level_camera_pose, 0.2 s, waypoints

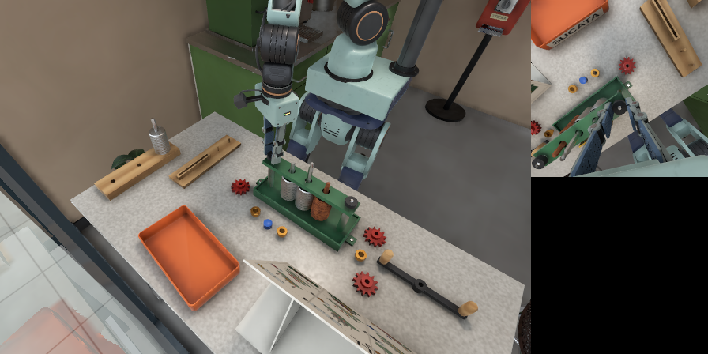R 31 513 548, -1 100 0, -49 0 87, 29. Base. Camera 671, 2 75 67, 100 -2 0
R508628387499600500451500587029 B500500500

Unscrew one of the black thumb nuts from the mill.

R508627387499600500417500556022
